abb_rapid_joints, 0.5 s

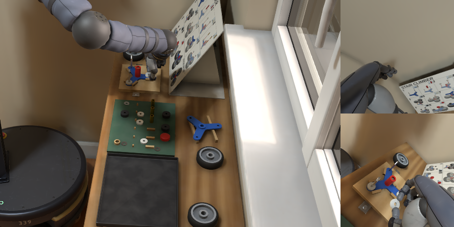R joints 53 53 -85 86 109 -47 -74, 466 -224 824, 0 0 -100, 4 100 0, 7, tips 18 30 107, 18 61 107, 6 43 69, -10 41 61, -22 40 55. L joints 87 -7 -36 71 26 -115 41, 610 -23 1314, 0 0 -100, -100 0 0, 96, tips 15 12 123, 21 -106 124, 4 -106 125, -13 -107 122, -28 -104 102. Torso joints 784. Camera 111 -1605 1815, 24 74 -63, 97 -24 8
T_ROB_R: MoveAbsJ [53.3,53.2,-84.6,85.6,108.5,-47.2,-74.4], vmax, fine, tool0;
T_ROB_R: g_MoveTo 7.0;
T_ROB_R: Set_thumb [17.7,30.1,106.5];
T_ROB_R: Set_index [18.0,60.9,107.4];
T_ROB_R: Set_middle [6.5,43.2,68.5];
T_ROB_R: Set_ring [-9.9,40.9,61.2];
T_ROB_R: Set_little [-21.8,40.2,55.4];
T_ROB_L: MoveAbsJ [87.1,-6.7,-36.3,71.4,25.8,-115.2,41.0], vmax, fine, tool0;
T_ROB_L: g_MoveTo 96.0;
T_ROB_L: Set_thumb [15.0,12.0,123.1];
T_ROB_L: Set_index [21.1,-105.7,124.2];
T_ROB_L: Set_middle [4.0,-106.2,125.3];
T_ROB_L: Set_ring [-12.5,-106.9,121.5];
T_ROB_L: Set_little [-28.1,-104.4,102.2];
Set_torso [783.7];

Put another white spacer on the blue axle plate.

T_ROB_R: MoveAbsJ [56.2,50.9,-91.0,104.9,75.6,-34.7,-22.6], vmax, fine, tool0;
T_ROB_R: g_MoveTo 4.5;
T_ROB_R: Set_thumb [17.5,30.3,105.7];
T_ROB_R: Set_index [18.4,58.0,106.2];
T_ROB_R: Set_middle [6.5,43.2,69.0];
T_ROB_R: Set_ring [-10.1,40.4,61.5];
T_ROB_R: Set_little [-21.4,39.7,55.7];
